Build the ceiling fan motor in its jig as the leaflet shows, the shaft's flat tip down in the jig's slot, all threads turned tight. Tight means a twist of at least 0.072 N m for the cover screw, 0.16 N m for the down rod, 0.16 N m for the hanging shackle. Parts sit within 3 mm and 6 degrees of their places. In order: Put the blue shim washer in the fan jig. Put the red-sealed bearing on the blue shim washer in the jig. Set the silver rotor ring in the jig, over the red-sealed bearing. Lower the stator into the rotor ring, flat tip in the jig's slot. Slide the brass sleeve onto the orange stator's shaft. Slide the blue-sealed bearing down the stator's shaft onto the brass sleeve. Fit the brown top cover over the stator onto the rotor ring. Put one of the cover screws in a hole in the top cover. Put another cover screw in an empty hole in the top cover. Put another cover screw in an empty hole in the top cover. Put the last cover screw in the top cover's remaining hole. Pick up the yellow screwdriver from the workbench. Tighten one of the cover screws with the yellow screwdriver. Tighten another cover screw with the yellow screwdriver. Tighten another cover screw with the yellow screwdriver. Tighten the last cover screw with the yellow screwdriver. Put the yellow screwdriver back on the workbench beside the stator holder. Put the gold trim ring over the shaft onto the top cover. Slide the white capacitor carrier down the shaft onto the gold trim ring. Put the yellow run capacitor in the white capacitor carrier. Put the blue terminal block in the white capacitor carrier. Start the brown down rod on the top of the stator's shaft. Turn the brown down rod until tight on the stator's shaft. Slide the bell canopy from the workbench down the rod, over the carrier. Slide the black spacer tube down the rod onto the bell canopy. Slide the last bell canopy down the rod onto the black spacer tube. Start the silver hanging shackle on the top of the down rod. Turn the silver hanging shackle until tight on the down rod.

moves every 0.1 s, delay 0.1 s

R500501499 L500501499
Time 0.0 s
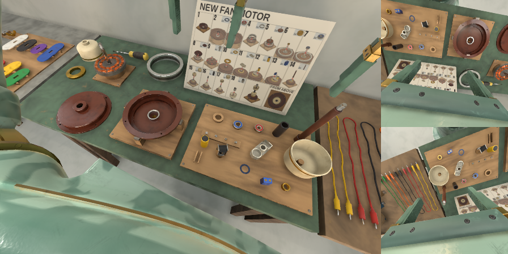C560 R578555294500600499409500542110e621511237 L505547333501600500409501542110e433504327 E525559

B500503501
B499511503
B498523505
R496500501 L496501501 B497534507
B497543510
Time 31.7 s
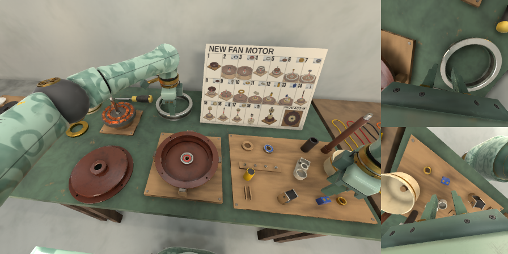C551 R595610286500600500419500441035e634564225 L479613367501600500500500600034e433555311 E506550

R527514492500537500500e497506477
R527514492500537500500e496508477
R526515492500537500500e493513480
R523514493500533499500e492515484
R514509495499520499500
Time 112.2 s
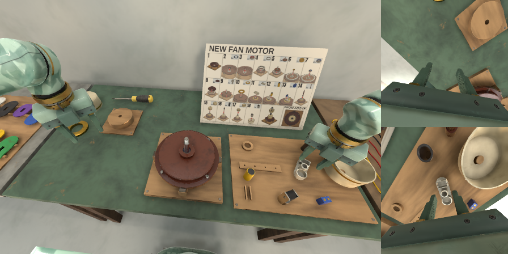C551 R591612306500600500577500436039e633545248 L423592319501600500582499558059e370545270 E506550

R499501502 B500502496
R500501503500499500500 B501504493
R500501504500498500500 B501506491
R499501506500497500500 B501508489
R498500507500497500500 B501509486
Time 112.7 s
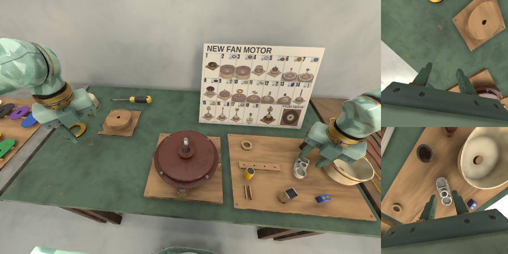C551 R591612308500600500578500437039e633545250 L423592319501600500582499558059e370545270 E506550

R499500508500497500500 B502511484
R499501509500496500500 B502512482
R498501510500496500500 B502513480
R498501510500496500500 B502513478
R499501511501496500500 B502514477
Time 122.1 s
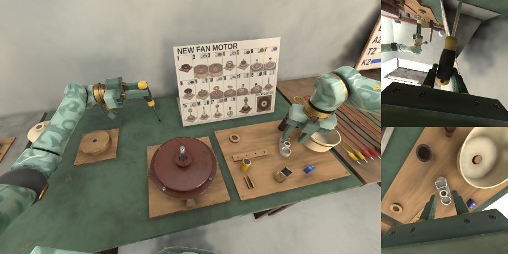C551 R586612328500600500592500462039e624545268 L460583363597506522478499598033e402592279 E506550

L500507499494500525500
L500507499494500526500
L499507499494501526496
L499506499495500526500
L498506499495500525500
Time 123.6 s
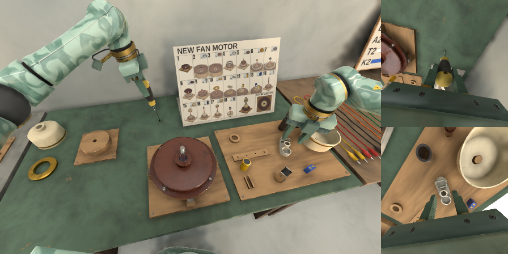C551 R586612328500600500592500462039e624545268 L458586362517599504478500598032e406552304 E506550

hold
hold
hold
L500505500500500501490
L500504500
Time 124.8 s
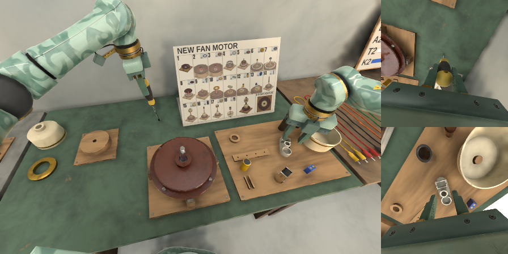C551 R586612328500600500592500462039e624545267 L458582361509600503465500594031e408546306 E506550

L508475471499456503500
L510481462498450502500
L511485459497449501500
L512487457496449501500
L512486457496448501500e499466494
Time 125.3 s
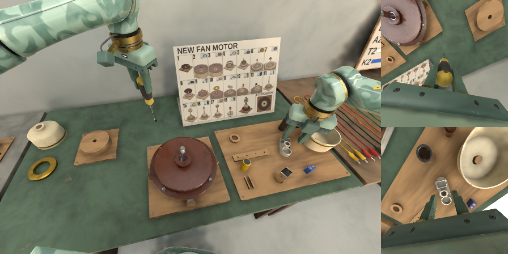C551 R586612328500600500592500462039e624545267 L463572346502600506410499544031e404532304 E506550

L513486456496448501500
L513487456496449500500
L514487456496448499500
L513487460496451498500
L508492474497469499500
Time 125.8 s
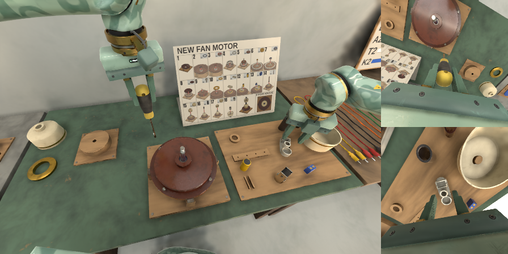C551 R586612328500600500592500462039e624545267 L470565324500600499411499454031e403514299 E506550

L503497489499488499500
hold
hold
hold
Le503491497
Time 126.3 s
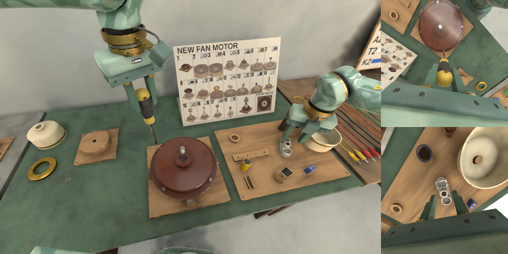C551 R586612328500600500592500462039e624545267 L472563319501600498421500439031e403509297 E506550

L500501500e506479492
Le508471488
L500501499500500500500e509470486
Le511470485
L499500500e513472485
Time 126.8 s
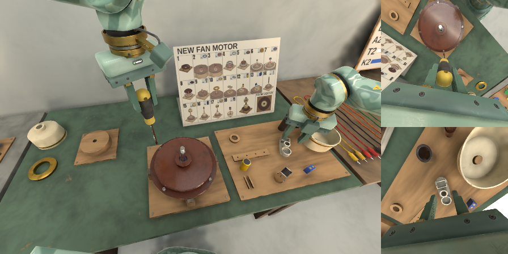C551 R586612328500600500592500462039e624545268 L472564319501600497421499439031e407496291 E506550

Le509481489
hold
hold
L500501499500497500500
L499501499500485500500e498501500
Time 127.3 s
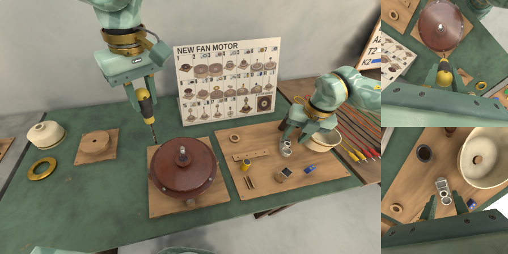C551 R586612328500600500592500462039e624545267 L472563319501600497421499439031e409491288 E506550

L499501498500472501500
L498501498500465500500
L499500497501467500500
L499500498501479500500
hold
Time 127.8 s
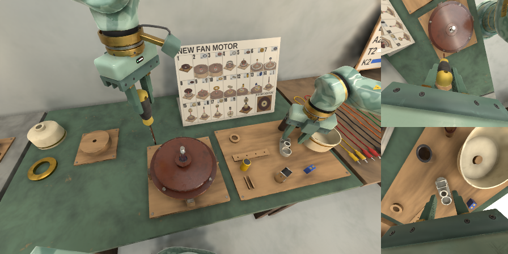C551 R586612328500600500592500462039e624545268 L472563319502600498459500409031e410488286 E506550

hold
L500501500500500500500
L501501499
L505504498
L509507497499500500500
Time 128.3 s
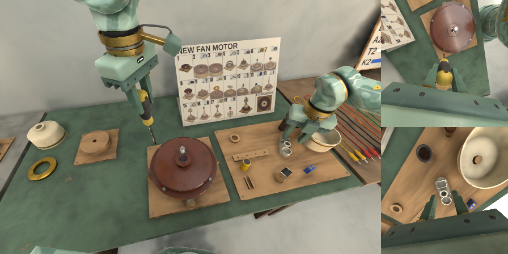C551 R586612328500600500592500462039e624545268 L472563319502600499462500407031e410487285 E506550

L507510498
L503511499
L500511499
L499509499
L500506499
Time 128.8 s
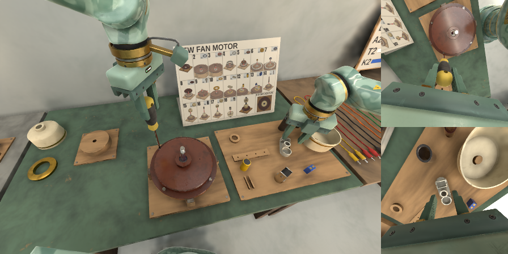C551 R586612328500600500592500462039e624545268 L474568318503600498462499407031e413489288 E506550

hold
hold
hold
L499505499500523500500
L499505498499546500500
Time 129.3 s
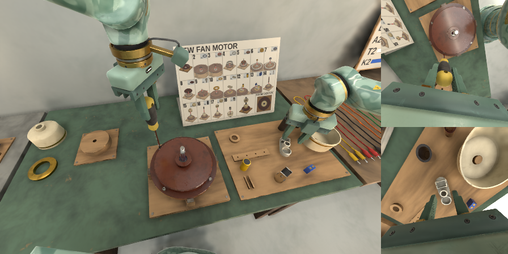C551 R586612328500600500592500462039e623545268 L474568318502600498452499412031e412490289 E506550

L499505499499557500500
L499505499499559500500
L499505499499559500500
L499504499499558500500
L499504499499558500500
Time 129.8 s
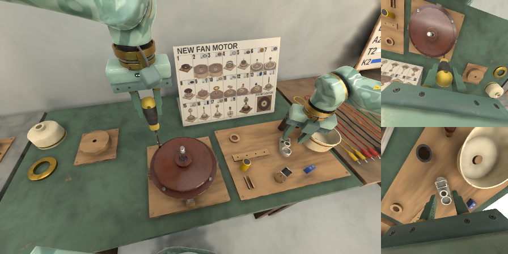C551 R586612328500600500592500462039e624545268 L474568318499600498401499486031e409499294 E506550

L499503499499559500500
L499503499499559500500
L498503500498558500500
L499503500499558500500
L499503499499555500500
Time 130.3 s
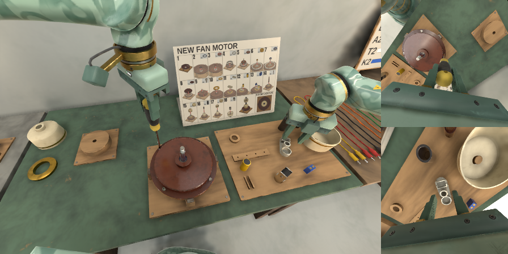C551 R586612328500600500592500462039e624545268 L474568318497600500437498578031e406510299 E506550

L499503499499535500500
L499503499499514500500
hold
hold
L499503500499521500500
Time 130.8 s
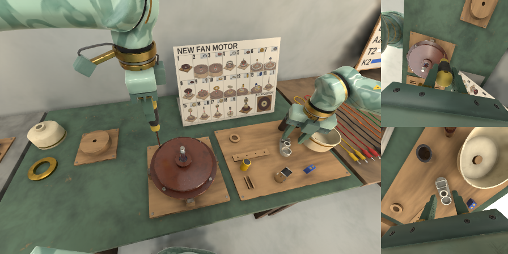C551 R586612328500600500592500462039e624545268 L474568318497600501474498597031e405515301 E506550

L499503500499543500500
L500503500499553500500e497523506
L500503500500553500500
L500503500500554499500
L500503500499554499500
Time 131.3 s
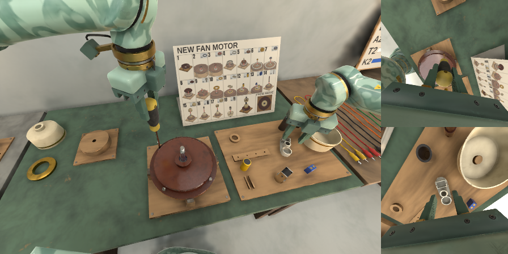C551 R586612328500600500592500462039e624545267 L474568318497600503548499588031e405522303 E506550

L500503500499554499500
L501503500500554499500e502526504
L501503499500554499500
L501503499500553499500e501519502
L501503500500553499500e501511501
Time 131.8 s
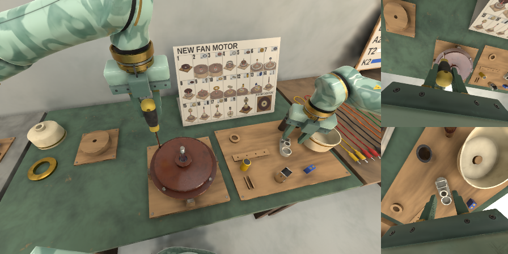C551 R586612328500600500592500462039e624545268 L474568318500600503599500511031e406534305 E506550

L501503500499554499500e499508500
L501503500499554499500e500506500
L501503499500554499500e500506500
L501503499500553499500e499504500
L501503499499553499500e500501500
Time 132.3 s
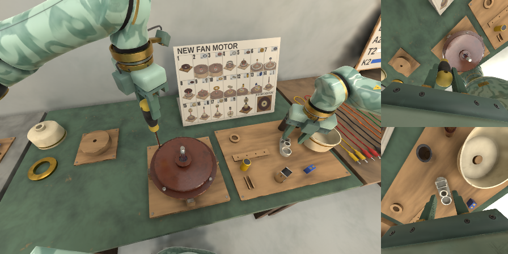C551 R586612328500600500592500462039e624545268 L474568318502600502566500425031e406537305 E506550

L501503499499554499500e498499499
L501503499499554499500e500502500
L501503499499554498500e502507501
L501503499499550499500
L501503499499533499500
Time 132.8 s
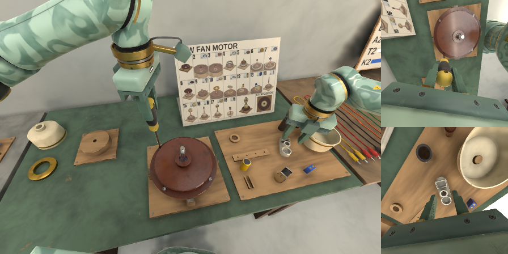C551 R586612328500600500592500462039e624545267 L474568318501600498470499405031e407538306 E506550

hold
hold
L500503499
L500502499
L499499499
L498496499500497499500
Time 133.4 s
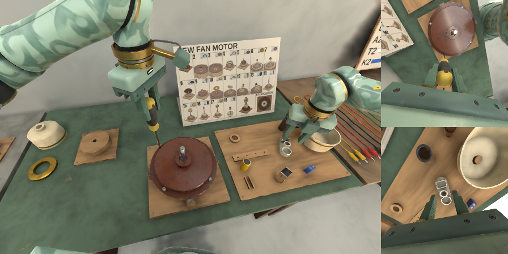C551 R586612328500600500592500462039e624545268 L474568318501600498459499409031e407539306 E506550

L498496499500478499500
L499498499500458500500
L500500500500448500500
L500500500500446500500
L499500500501445500500
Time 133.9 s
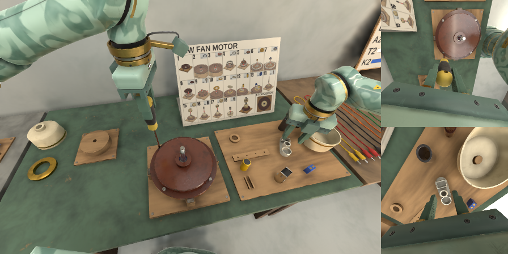C551 R586612328500600500592500462039e624545267 L474567318503600499508499400031e405534304 E506550

L499500499501445500500
L499500499500446500500
L500500500500446500500
L500501500500445501500
L500501499500445501500
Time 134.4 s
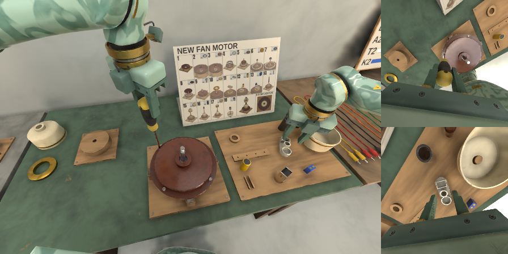C551 R586612328500600500592500462039e624545267 L474567318503600502587499451031e403523302 E506550

L499500499500446500500
L499500499501445500500
L499501499501445500500
L500500499500446501500
L500500499500446500500
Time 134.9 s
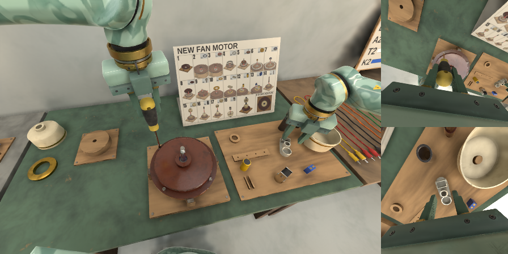C551 R586612328500600500592500462039e624545268 L474567318500600504589498546031e404512298 E506550

L500500499500445500500
L499501499500445500500
L499500500500445501500
L500500500500445501500
L500500499501445500500
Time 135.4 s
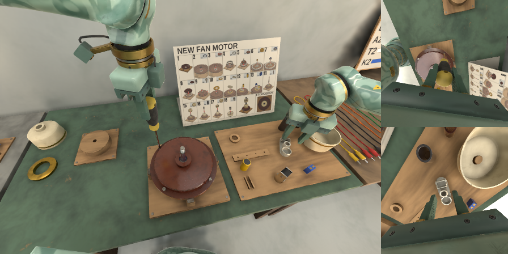C551 R586612328500600500592500462039e624545268 L473567318497600501511499599031e408501295 E506550

L500501499501446500500
L500500499500446500500e507487493
L501500499500445500500e504494497
L501501499501445500500e499500500
L500501500501446500500e499501500
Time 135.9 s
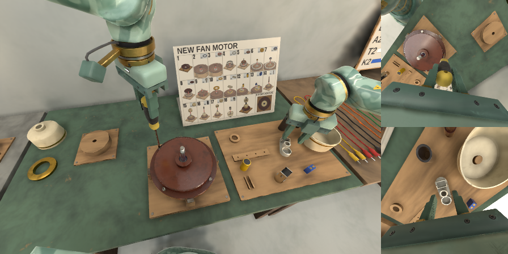C551 R586612328500600500592500462039e624545267 L474567318498600498423499564031e411493291 E506550

L500501499500446500500e498502500
L500500500500445500500e497503501
L500500500500445500500e497501500
L500500499500445500500e498498498
L500501499501445500500e499498497
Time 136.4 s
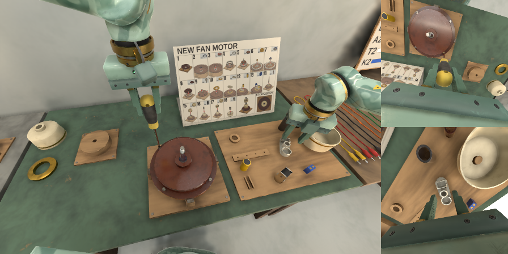C551 R586612328500600500592500462039e624545267 L474567318500600497404499471031e410494291 E506550

L500501500501446500500
L500501500500449500500
L500499500500467500500
hold
hold
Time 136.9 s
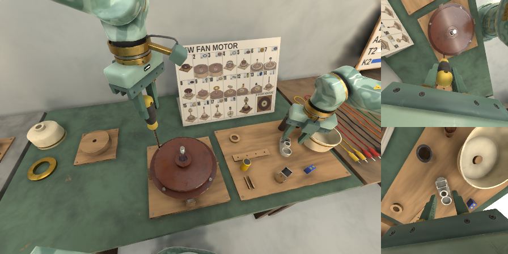C551 R586612328500600500592500462039e624545268 L474567318503600498460499408031e412490288 E506550

L500501500500500500500
hold
L500501499
L500503499
L500505499
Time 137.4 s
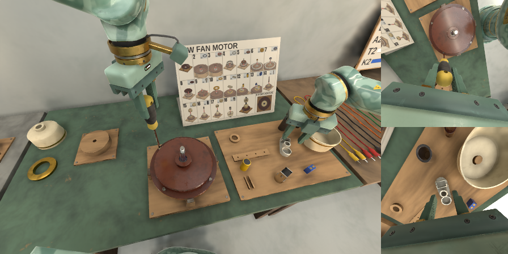C551 R586612328500600500592500462039e624545267 L474567318503600498462499408031e412489288 E506550

L500506500
L499505500500503500500
L499503499500522500500
L499503498500542500500
L500503499500553500500
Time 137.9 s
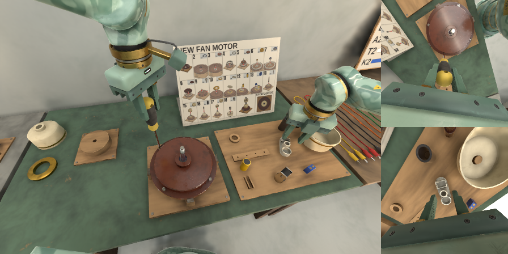C551 R586612328500600500592500462039e624545268 L474568318502600498444500417031e411491290 E506550

L499503499499555500500
L499503499499556500500
L499503499500556500500
L499503499500556500500
L499503499499555500500
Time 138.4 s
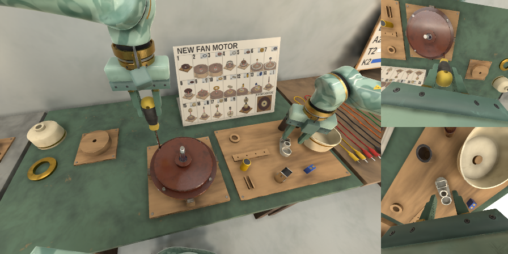C551 R586612328500600500592500462039e624545268 L474568318499600498400499500031e408502295 E506550

L499503500499555500500
L499503500499556500500
L499503499500556500500
L499503499500556500500
L499503499500556500500
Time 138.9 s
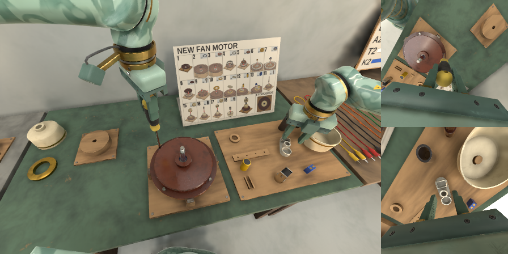C551 R586612328500600500592500462039e624545268 L474568318497600500445499583031e406511300 E506550

L500503500499555500500e498525507
L500503500499555500500
L500503500499556500500
L500503499500556499500
L500503499500556499500
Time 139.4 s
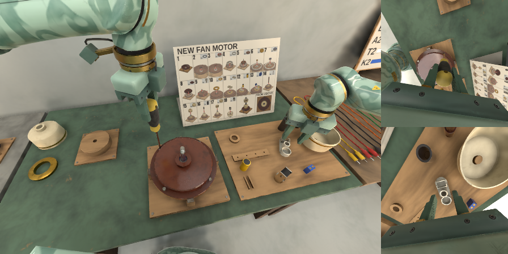C551 R586613328500600500592500462039e623545268 L474569318497600502539499592031e405523303 E506550

L500503499499556499500
L500503500499556499500
L500503499499556499500e503527504
L500503499500555499500e503522503
L500503499500555499500e501513501
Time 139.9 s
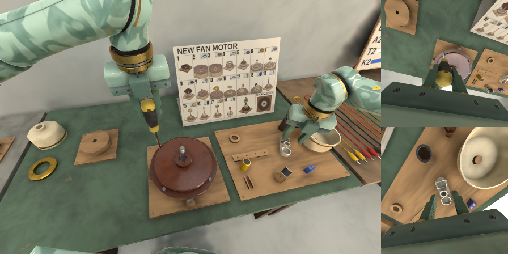C551 R586612328500600500592500462039e624545268 L473569318500600503598499518031e405534305 E506550

L500504499499556499500e498504499
L500504499499556500500e500504500
L501504499499556500500e500503500
L501504499499556500500e500501500
L500504499499555500500e499500500
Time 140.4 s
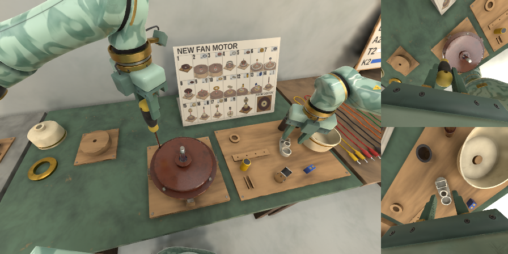C551 R586612328500600500592500462039e624545268 L474569319503600501569499428031e405538305 E506550

L500504499499555500500e499501500
L500504499499555500500e499501500
L500504498499556500500
L499504498500552500500
L500504499499534500500
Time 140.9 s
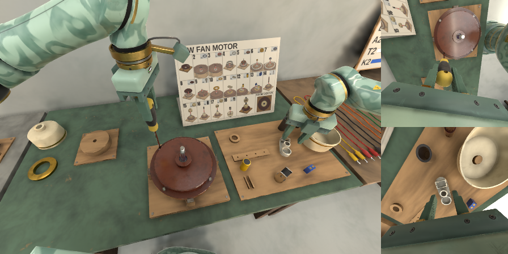C551 R586612328500600500592500462039e623545268 L474569318502600499470499405031e406540306 E506550

hold
hold
hold
L499500499
L499496499500497500500
L499495499500479500500
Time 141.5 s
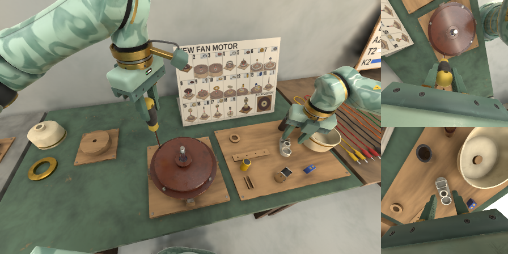C551 R586612328500600500592500462039e624545268 L474569318502600498460499409031e407541306 E506550

L500498499500458500500
L500500500500447500500
L500500500500446500500
L500500500500446500500
L500500499501446500500
